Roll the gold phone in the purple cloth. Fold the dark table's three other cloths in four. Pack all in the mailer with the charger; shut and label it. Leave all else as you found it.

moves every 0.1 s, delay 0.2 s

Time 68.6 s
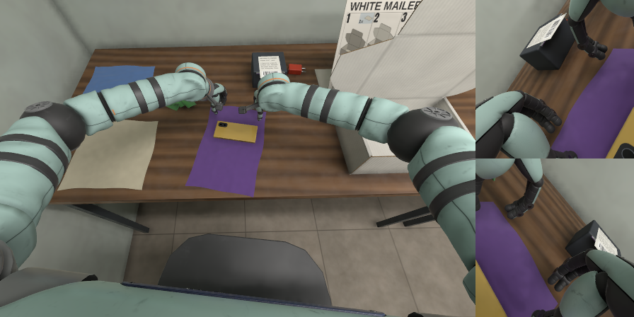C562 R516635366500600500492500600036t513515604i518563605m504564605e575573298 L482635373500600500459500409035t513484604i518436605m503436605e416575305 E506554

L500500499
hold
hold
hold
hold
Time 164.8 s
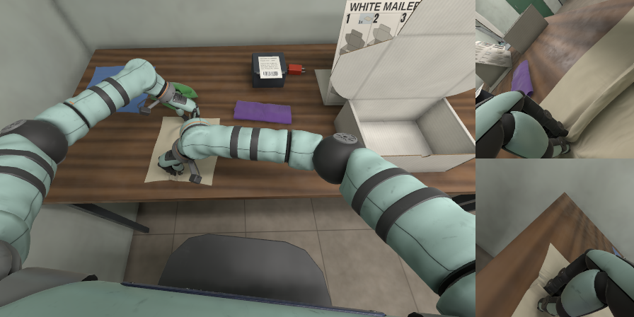C561 R453639313500600501401500511000t513530606i518543606m503540606e546583294 L458639361501600500400501500000t511469604i518460605m504460605e407579300 E506554

Rt505538478i496473484m502486491
Ri495474485m502486492
Rt505536479m502488493
hold
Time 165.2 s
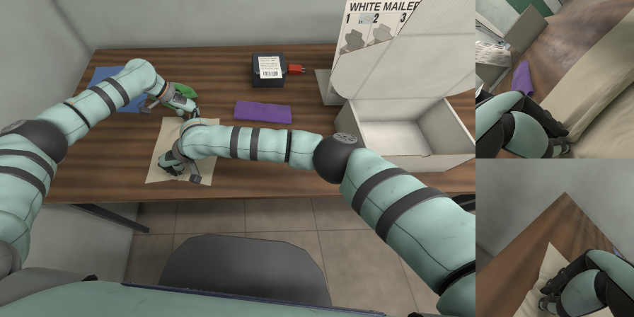C561 R453639313500600500401500511000t513532605i519542606m503539605e546583294 L458639361501600500400501500000t511469604i518460605m504460605e407579300 E506554

R501503499
hold
hold
R501502499
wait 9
R502499499 L500498499
R502495499 L500495499500501500500
R502488499500499500500 L500487500500502500500
R503481499 L500480499500502500500
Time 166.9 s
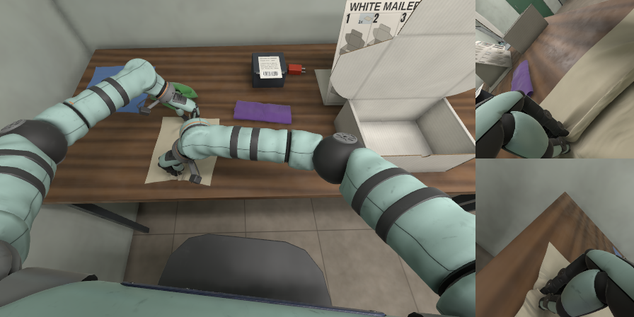C562 R453638313501600500401501511000t513532605i519542605m503539605e546583294 L458638361501600500400501501000t511469604i518460605m504460605e406578299 E506554

R503478498500498501500 L500478498500503500500
R502478498499498501500 L500478498500503500500
R501477499499498500500 L500478499500503501500
R501478498 L499478499500503501500
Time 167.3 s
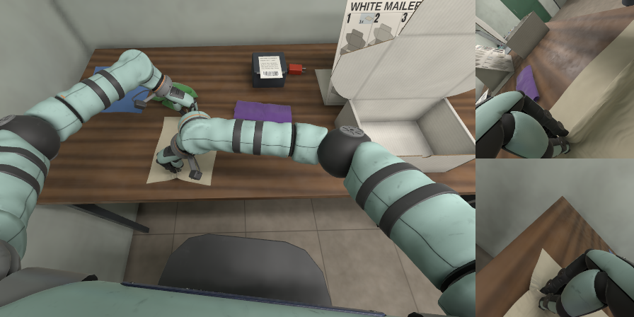C562 R454631313500600500400500509000t513532605i519542605m503539605e548579297 L458631361501600500400501504000t511469604i518460605m504460605e404574300 E506554

R501478498500498500500 L497478499500500500500
R501478498500497500500 L497478498500498500500
R501478497500497500500 L496478497500497500500
R501479496500497500500 L496478496500497500500
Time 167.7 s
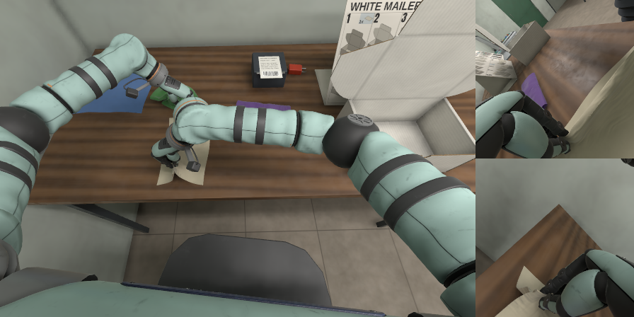C562 R454622313500600500400500506000t513532605i519542605m503539605e549574299 L457622361500600500400500506000t511469604i518460605m504460605e401569300 E506554

R501479496500497500500 L495479496500497500500
R501480496500497500500 L495480497500497500500
R501485497 L497485497
R501491498500499500500 L498490498499499500500
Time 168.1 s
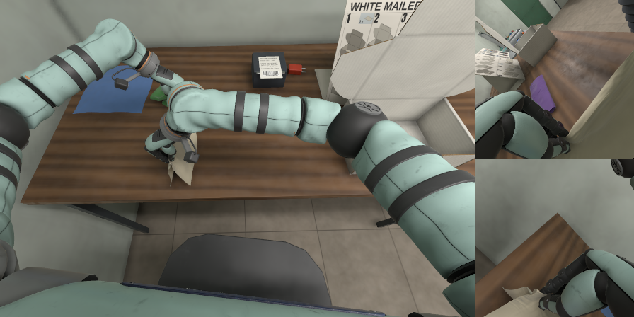C562 R454613312500600500400500501000t513532605i519542605m503539605e549569301 L454613360500600500400500501000t511469604i518460605m504460605e397565298 E506554

R501495498
hold
hold
hold
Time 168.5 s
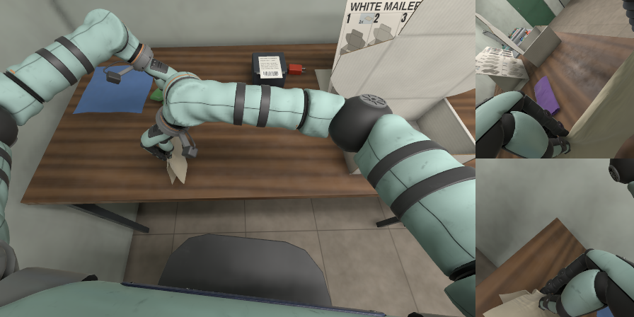C562 R454610311500600500400500500000t513532605i519542605m503539605e549567301 L454610359500600499400500499000t511469604i518460605m504460605e396564298 E506554

hold
hold
hold
hold
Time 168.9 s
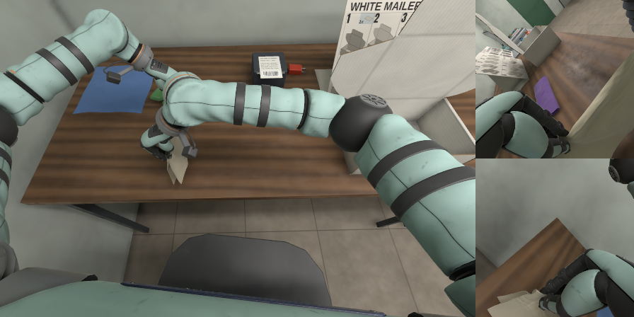C562 R454610311500600500400500500000t513532605i519542605m503539605e549567301 L454610359500600499400500499000t511469604i518460605m504460605e396564298 E506554

hold
hold
hold
R503499499 L503499499
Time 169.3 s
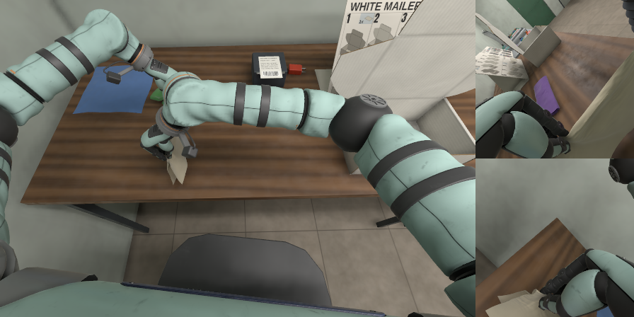C562 R454610311500600500400500500000t513532605i519542605m503539605e549567301 L454610359500600499400500499000t511469604i518460605m504460605e396564298 E506554

R506501499 L506501499501500500500
R510504498500499501500 L511503498
R514506498 L515506498
R516507498 L517508499
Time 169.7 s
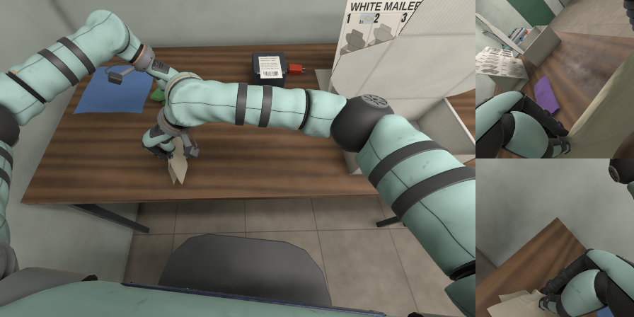C562 R456611311500600500400500500000t513532605i519542605m503539605e552569301 L455611359500600500400500499000t511469604i518460605m504460605e397565298 E506554

R516508498 L516508499
R515510499 L515509499
R514511499 L515510499
R514512498 L515511499
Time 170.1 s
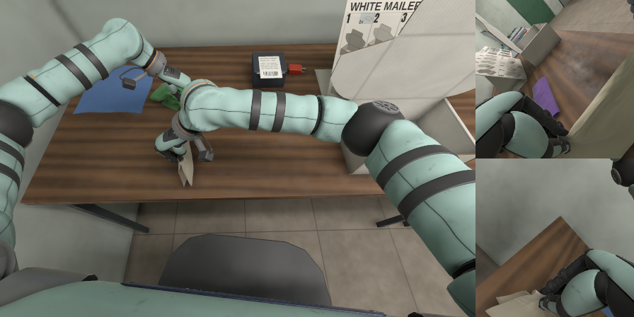C562 R462615311499600500400499499000t513532605i519542605m503539605e558572301 L462615359500600500400500499000t511469604i518460605m504460605e401568300 E506554

R515512499 L514512499
R515512499 L514512499
R515511499 L515511499e511505505
R515511499 L514511499
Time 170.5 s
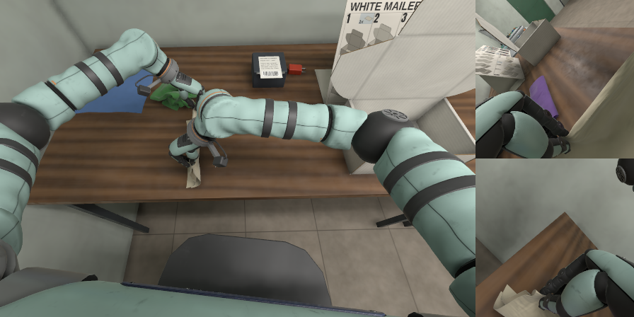C562 R468621311499600500400499499000t513532605i519542605m503539605e564576299 L468621359500600500400500499000t511469604i518460605m504460605e405571302 E506554

R515511499 L515511499
R515511499 L515510499
R515511499 L515511498
R515511498 L515511498
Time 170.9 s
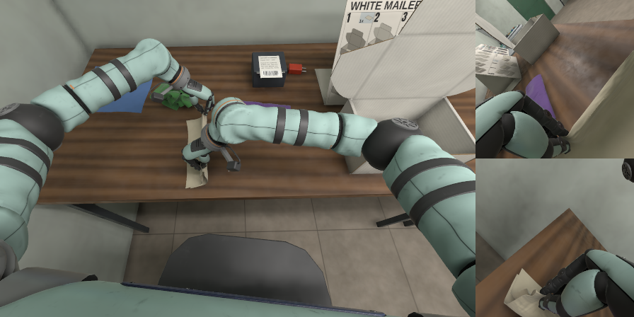C562 R474626311499600500400499499000t513532605i519542605m503539605e569579297 L474626359500600500400500500000t511469604i518460605m504460605e410574303 E506554

R515511498 L515510499
R515511499 L515510499
R515510499 L515510499
R515510499 L515509499
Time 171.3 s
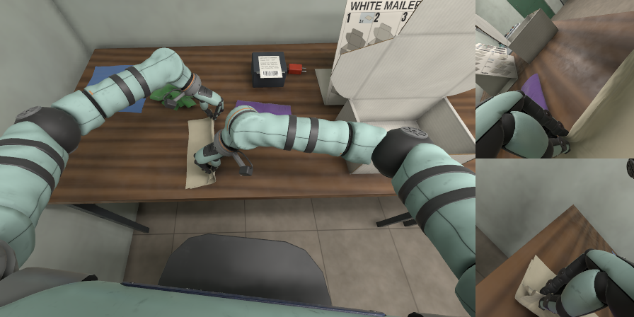C562 R481632311499600500400499499000t513532605i519542605m503539605e575582294 L481632359500600500400500499000t511469604i518460605m504460605e415577304 E506554

R514508499 L514507499
R511505499 L510505499
R507503499 L507503499
hold
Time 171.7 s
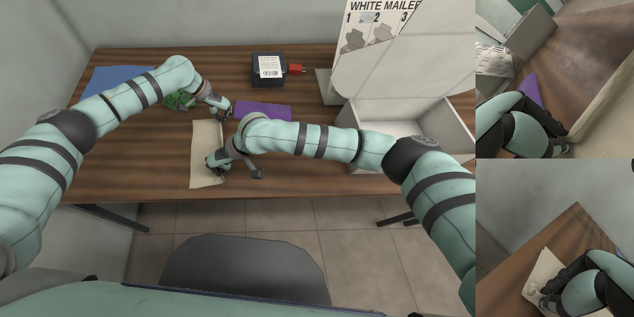C562 R487636311499600500400499499000t513532605i519542605m503539605e579584292 L487636359500600500400500499000t511469604i518460605m504460605e420579305 E506554

hold
hold
hold
R503499499t505535480 L502498498t506465481i495524486
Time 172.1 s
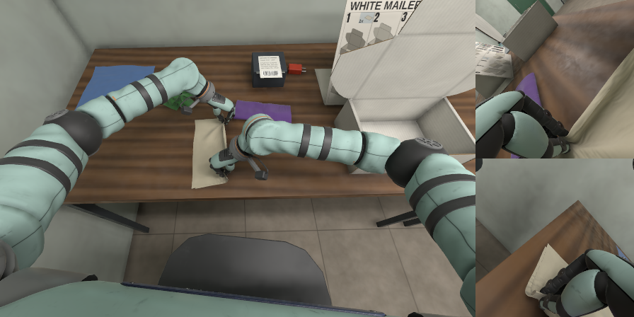C562 R488637311500600500400500499000t513532605i519542605m503539605e580584292 L488637359500600500400500499000t511469604i518460605m504460605e421579305 E506554

R505499499t503526487i497483491m501495495 L504498498t504474488i497515492m500505496
R505498498t501506497i499501499m500508499 L505498498t502493496i499498498m500493499
R505498498t500490500i500514501m500520502 L504498498t501507500i500485501m500486501
R505499499t500487500i499514499m499517500 L504498498t501510500i499483501m501487500
R505499499t500485501i499516499m499514500 L504498497t501512501i499484500m500487500
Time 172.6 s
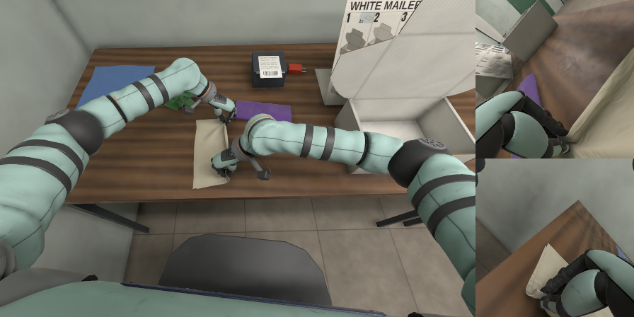C562 R490637311499600500400499499000t513533604i518544606m504543605e582584291 L489637359500600500400500499000t511468604i518458605m503457605e422579305 E506554

R506499499t500493500i499507499m500504499 L504498497t501506501i499493500m500493500
R505498499t500498500m500501500 L504498498i500499499m500497500
R505498499 L504498498i500501500
R505499500 L504498498
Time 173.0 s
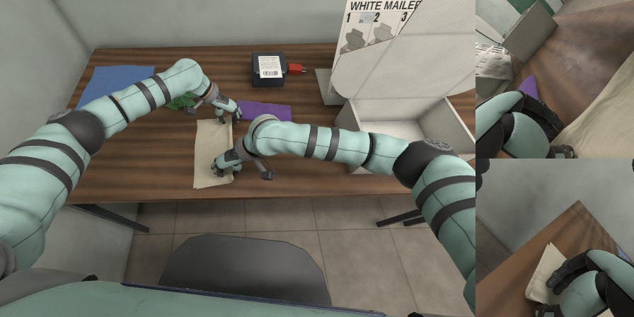C562 R492637311499600500400499499025t513521604i517559605m504558605e584584290 L491637358500600500400500499023t513478605i517442605m504443605e422580305 E506554

R503499500i500499500 L503498498
hold
hold
hold
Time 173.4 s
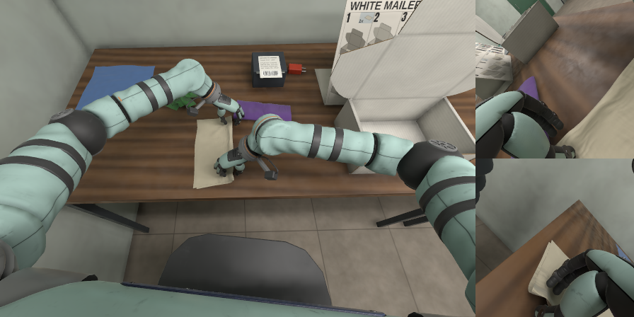C562 R493637311499600500400499499024t513521604i517558605m504558605e585584290 L492637358500600500400500499023t513478605i517443605m504443605e423580306 E506554

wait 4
R500492498t500494500i500507500m500506500 L500491499t500506499i500494500m500494500
R500484498t500492500i500508500m500508500 L500484499t500509499i500491500m500491500
R500478499500501500500m500507500 L500478498500498500500t500508500
R500475499500504500500 L499475498500496500500
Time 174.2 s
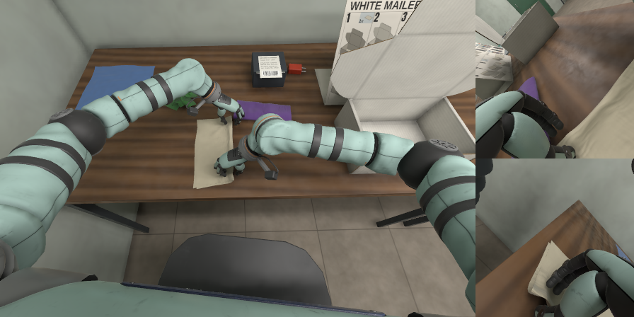C562 R493635311500600500400500499029t513519604i517560605m504561605e585582291 L492634358500600500400500499027t513480604i517441605m504441605e422578306 E506554

R501478500500508500500 L497478498500492500500
R502484501500512500500 L493484497500488500500
R503488502500514500500 L488488495500486500500
R505490504500514500500 L484490494500486500500
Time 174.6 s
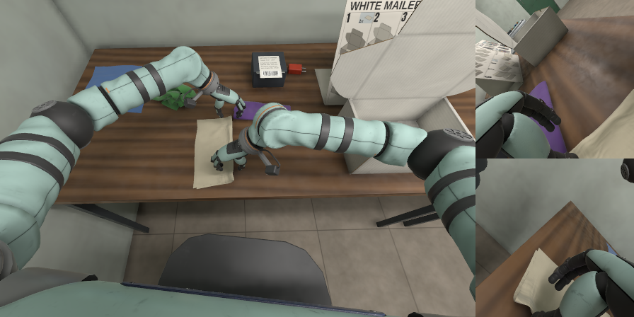C562 R494626312500600500400500508040t513513604i517565605m504566605e587577292 L491625358500600500401500490040t513487605i517434605m504434605e416574306 E506554

R506490505500514500500 L481491493500486500500e477489493
R506491506500514500500 L479491492500486500500
R507493507500514500500 L478492492500486500500
R507493508501514499500 L477494491499486500500
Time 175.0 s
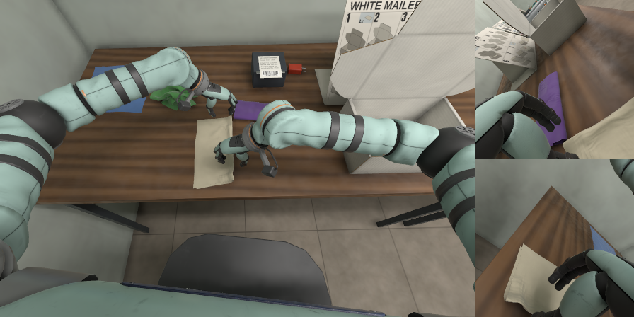C562 R496622314500600500405500530040t513513604i517565605m504566605e590576292 L484622355500600501405500468040t513487605i517434605m504434605e404569302 E506554

R506494508501514499500 L477494490499486500500
R506495508500513500500 L477494489500486500500
R505495509500513500500 L479495489500486500500
R504496509500514500500 L481497489500486500500
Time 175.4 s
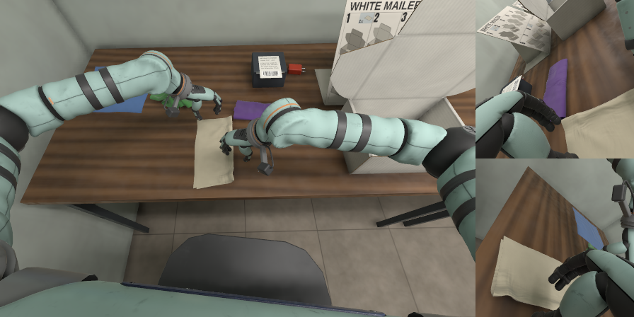C562 R498620318500600500413500549040t513513604i517565605m504566605e591576292 L473619352500600500414500449040t513487605i517434605m504434605e394565296 E506554

R502497509501514500500 L485497490500486500500
R501498510501514500500 L488498490500486500500
R499498511500514500500 L491498488500486500500
R496498511500514500500 L492499486499487501500
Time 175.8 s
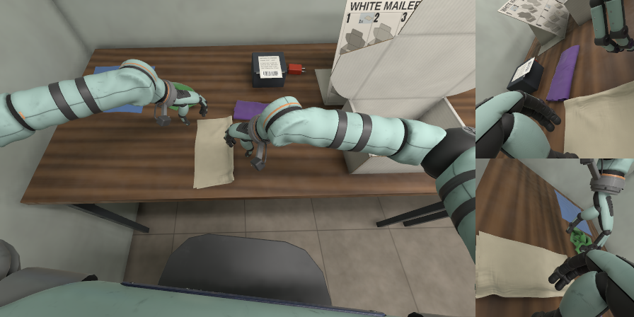C562 R500619323500600500425500567040t513513604i517565605m504566605e590576292 L466618347500600501427501431040t513487605i517434605m504434605e387563290 E506554

R493499512501514500500 L494499484499487501500
R491499514501514500500 L495499482500487500500
R491498515500514500500 L496498481500487500500
R491498513500512500500 L497498483500488500500
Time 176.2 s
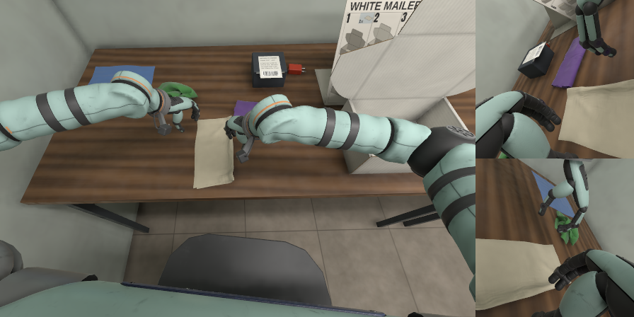C562 R497619328500600500442500581040t513513604i517565605m504566605e583578294 L462619341500600500443500418040t513487605i517434605m504434605e384564286 E506554

R493499509501509500500 L499498487500491500500
R495499506501506500500 L500498491500495500500
hold
L501499498500499500500
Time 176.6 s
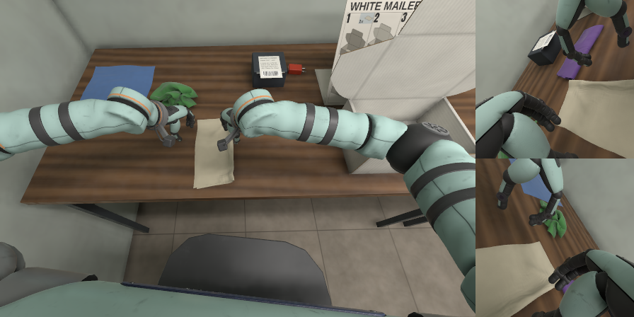C562 R494619334500600500456500590040t513513604i517565605m504566605e577578296 L461618335500600500457500410040t513487605i517434605m504434605e383565284 E506554

hold
hold
hold
hold
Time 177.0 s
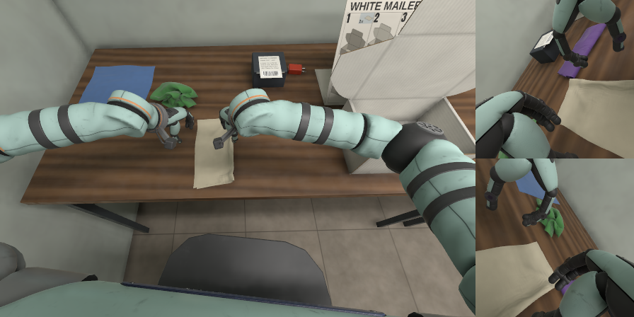C562 R493619334500600500457500590040t513513604i517565605m504566605e576578296 L461619334500600500458501409040t513487605i517434605m504434605e383565284 E506554

R500501500 L502502499
R500505500 L504506498500498501500
R499511500 L506511498500496501500
R498516501500501500500 L509515499500495500500
R498518501 L510518499500495500500
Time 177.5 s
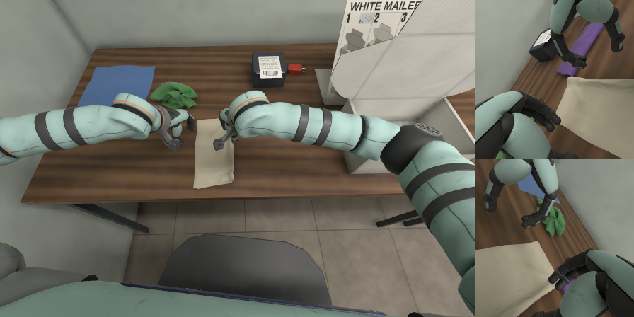C562 R493622335500600500457500590040t513513604i517565605m504566605e576580295 L462622334499600500461500408040t513487605i517434605m504434605e385568285 E506554

R498520501 L510520499500494500500
R498519501 L510520498500494500500
R498517500500501501500 L510518498500495500500
R498513500 L507513498500496500500
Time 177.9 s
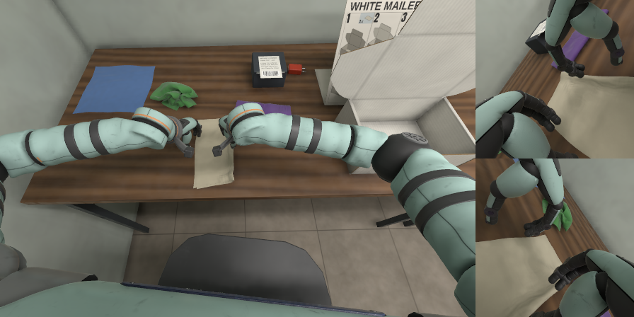C562 R491631336501600500458500591040t513513604i517565605m504566605e573584294 L466631334500600500469500405040t513487605i517434605m504434605e390577286 E506554

R499507500 L505507499
R500502499 L503502499501499500500
R501500499
hold
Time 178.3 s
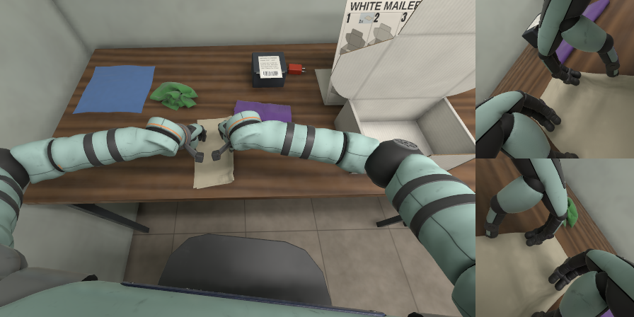C562 R491635336500600500459500591040t513513604i517565605m504566605e572586292 L468636334500600500473500404040t513487605i517434605m504434605e392581286 E506554

hold
R501499499 L500499499
R501502499 L501502499
R501504499500500499500 L501505500499500501500
R500504499 L501506500
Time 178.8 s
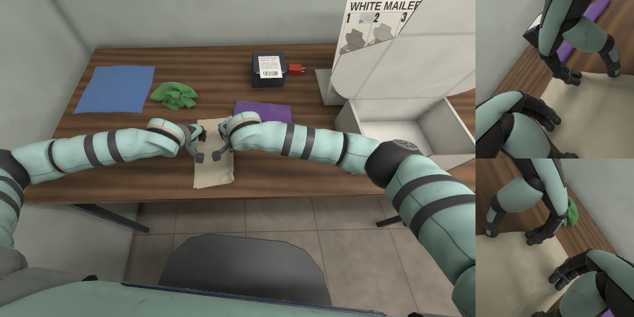C562 R491636336500600500459500591040t513513604i517565605m504566605e572587292 L468636334500600500473500404040t513487605i517434605m504434605e392582286 E506554

R500504499 L501503499
R501503499 L501500499500499500500
R501502499
R501501499 L500499499500500500500
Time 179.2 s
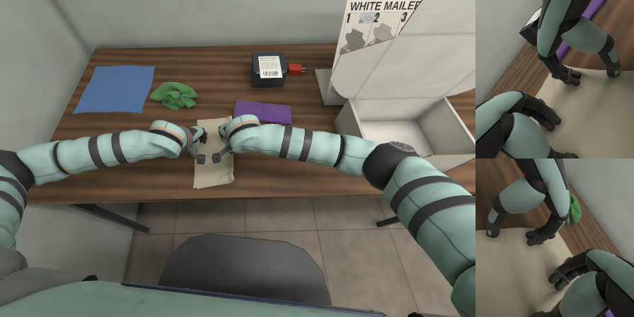C562 R491639336501600500458500591040t513513604i517565605m504566605e571588292 L468638334499600499473499404040t513487605i517434605m504434605e393583286 E506554

R501501499499500500500 L500500499
R501501499 L500501500
Ri501500501
hold
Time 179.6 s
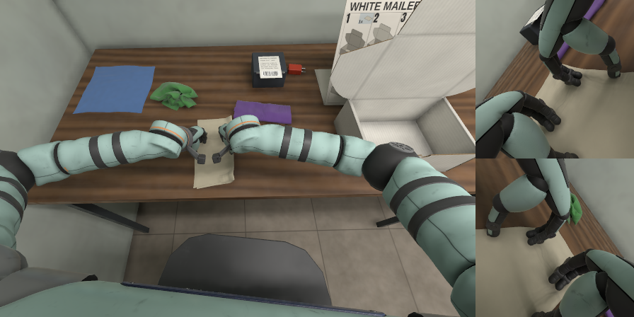C561 R491639337501600500458501591040t513513604i518566605m504566605e571588292 L468639335499600499473499404040t513487605i517434605m504434605e393583286 E506554

R501502499 L500501499m499500501
hold
Lt499500500i501500501
hold
Rm500499501
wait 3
Rt500505500i500494500m500495500 Lt500494500i500506500m500505500
R501501499
Rm500495500 L500502499i500507500m500505500
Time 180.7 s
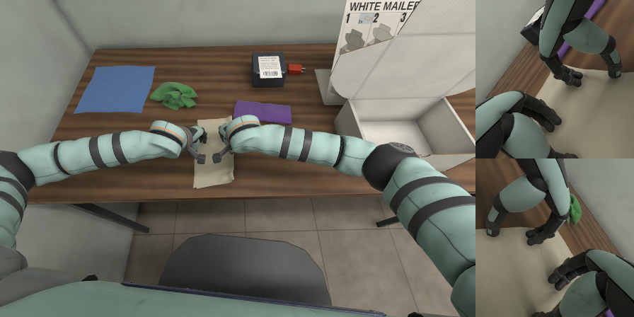C561 R491639337500600500458500591040t513513604i518565606m504566605e571588292 L468638335499600500473500404040t512487605i518435606m503435605e393583286 E506554

R501502499t500504500i500493500m500495500 Lt500495500i500507500m500505500
Rt500504500m500495500 Lt500495500i500507500m500505500
Ri500493500m500495500 L500502498i500508499m500505500
Rt500504500i500497499m500495500 Lt500495500i500504499m500505500
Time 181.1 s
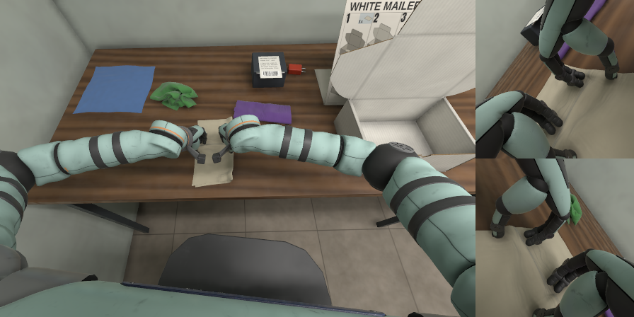C561 R490639337500600500458500591030t513518604i518561606m504560605e571588292 L468638335500600500473500404029t512481605i518439606m503440605e393583286 E506554

Rt500504500m500495500 Lt500495500m500505500
Rt500504500m500495500 Lt500495500m500505500
R502501499t500504500i499499500m500495500 Lt500494500m500505500
R502501499t500504500m500495500 Lt500494500m500505500
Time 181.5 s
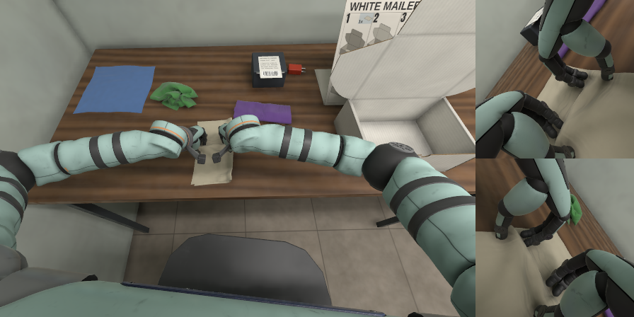C561 R490639337500600500458500591022t513522604i518559605m504555605e571588292 L468638335500600499473499404020t512477605i518443606m503446605e393583286 E506554

Rt500504500m500495500 Lt500494500m500505500
R502502499t500504500i500501500m500494500 Lt501493499m500505500
R502502499500500500500t500504500m500499500 Lt501493499m500505500
Rt500505500 Lt500493499m500505500
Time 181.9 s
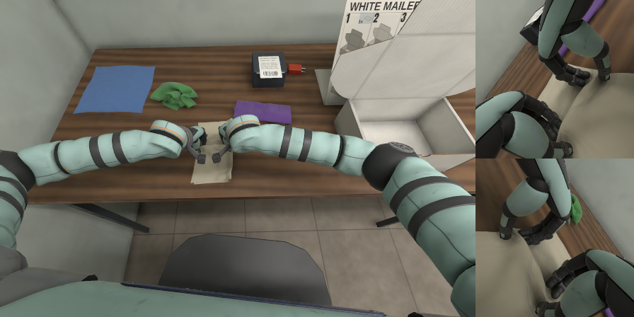C561 R490639337500600499458501591015t513526605i518557605m504551606e571588292 L468638335499600499473499404012t512472605i518444605m504450605e393583286 E506554

Rt500505500 Lt500495500m500501500
Rt500505500 Lt500496500m500499500
Rt500505500 Lt500495500
Rt500505500 Lt500494500
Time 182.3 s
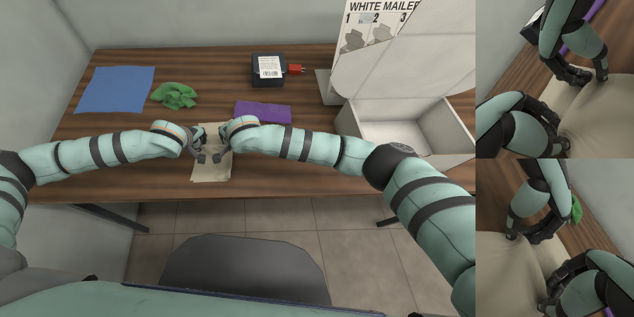C561 R490639336500600500458501591011t513531605i518558605m504550605e571588292 L468638335499600499473499404005t513466605i518444605m504453605e393583286 E506554

Rt500505500 L500502500m500501500
R501502501t500506500 Lt501485494i499509498m500506498
Rt500506499 Lt503472486i499519494m500512495
Rt500509497i500496499m500497499 Lt505464478i499524490m501515493
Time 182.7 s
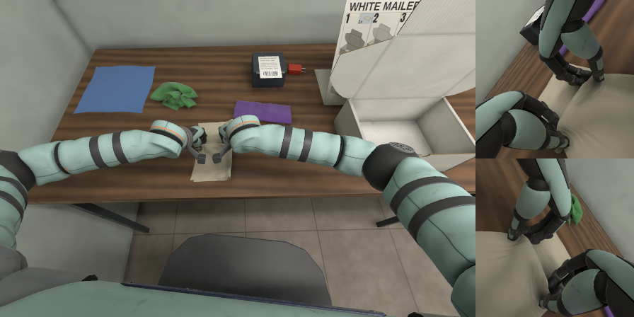C561 R491639337500600499458501591007t513535605i518558605m504550605e571588293 L468638335499600499473499404003t513463605i518444605m504452605e393583287 E506554

R501502500t502522490i499485496m500491496
Rt504532482i499478492m500487494 Lt504465479
Rt504533480i499478491m500486494
hold
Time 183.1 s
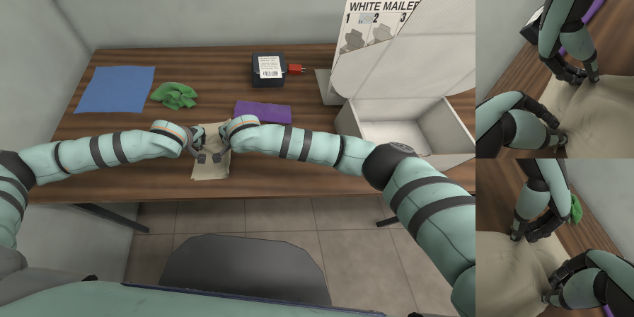C561 R490639337500600499458501591000t513540604i518555605m504550605e571588292 L468639335499600499473499404000t513460604i514448604m501457604e393583286 E506554

hold
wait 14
R502500500 L499500499
R502496501 L499496499
R503490501 L499490500
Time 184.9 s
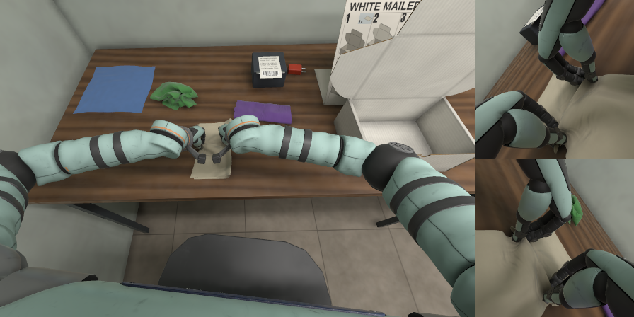C561 R490639336500600500458500591000t512541604i516554604m502550606e571588292 L468639335499600499473499404000t513459604i514448604m501457604e393583286 E506554

R503483500 L499483500m503510495
R502477499 L498477498
R502474498 L499474498
R503473499i500480492 L500473499501500500500i503522491
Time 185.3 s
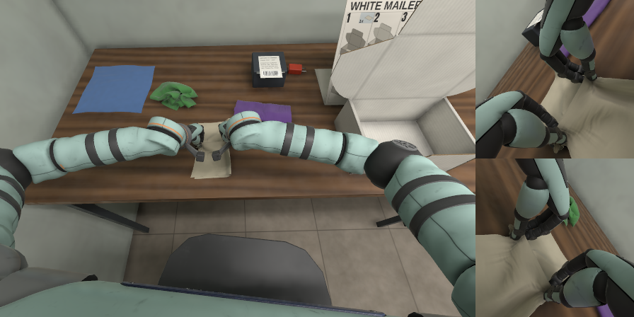C562 R491634336500600499458501591000t513543603i517553604m502545604e572585293 L468634334499600499473499404000t513459604i514448604m501458604e392580286 E506554

R504474500 L500474499
R506473500500501500500 L502473499t504467479
R508471498 L505472498
R511471497 L509471497500501500500
